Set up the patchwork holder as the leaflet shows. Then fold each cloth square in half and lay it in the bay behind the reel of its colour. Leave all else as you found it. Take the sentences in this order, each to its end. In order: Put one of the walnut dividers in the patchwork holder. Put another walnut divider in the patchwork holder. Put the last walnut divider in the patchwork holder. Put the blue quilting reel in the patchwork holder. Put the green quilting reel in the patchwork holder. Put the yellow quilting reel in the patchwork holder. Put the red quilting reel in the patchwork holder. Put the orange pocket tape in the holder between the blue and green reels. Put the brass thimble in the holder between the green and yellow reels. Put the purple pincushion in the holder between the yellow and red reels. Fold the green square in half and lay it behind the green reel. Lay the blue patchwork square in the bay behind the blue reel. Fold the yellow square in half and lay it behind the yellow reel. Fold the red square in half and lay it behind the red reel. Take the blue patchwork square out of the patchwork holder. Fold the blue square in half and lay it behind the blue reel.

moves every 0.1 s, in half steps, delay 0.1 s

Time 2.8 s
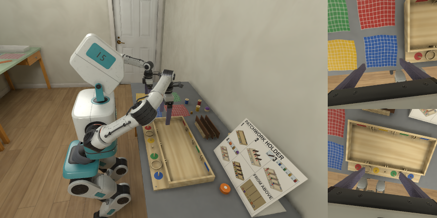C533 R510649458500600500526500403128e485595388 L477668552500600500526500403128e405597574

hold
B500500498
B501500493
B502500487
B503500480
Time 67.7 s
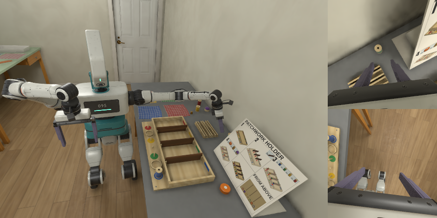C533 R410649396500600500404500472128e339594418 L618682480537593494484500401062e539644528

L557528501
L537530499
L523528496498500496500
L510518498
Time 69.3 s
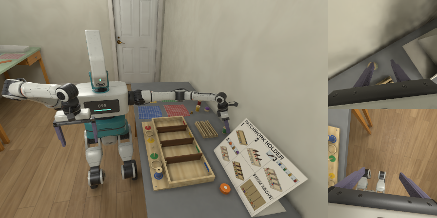C533 R410649396500600500404500472128e339594418 L629689489540591492482499402062e539646530

L498508521
L499504513
L500502509
hold
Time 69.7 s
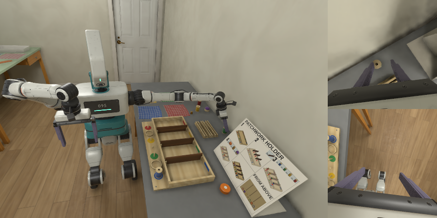C533 R410649396500600500404500472128e339594418 L629690494540591492482500402062e538650532

hold
hold
hold
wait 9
L500500509
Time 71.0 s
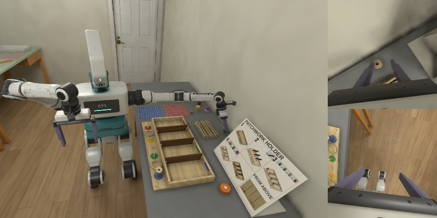C533 R410649396500600500404500472128e339594418 L629690494540591493482500402062e538650532

L498502521
L498504525
L499502522
L499500512
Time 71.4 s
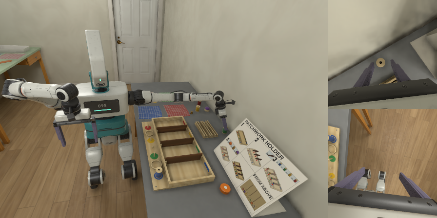C533 R410648396500600500404500472128e339594418 L629690499540591492482500402062e537653534

hold
hold
L503508501
L506516499
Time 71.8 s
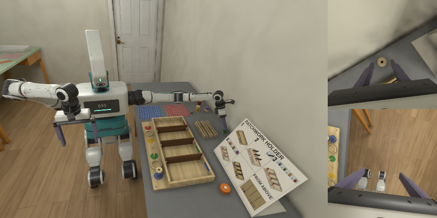C533 R410649396500600500404500472128e339594418 L628691499540591492482500402062e537653534

L510526498
L514530498
L514532498
L513530499
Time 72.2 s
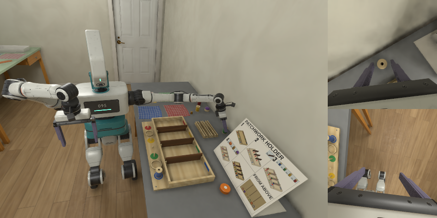C533 R410649396500600500404500472128e339594418 L631697499540591493483500402062e537653534

L510522498
L506514499
hold
L500504500
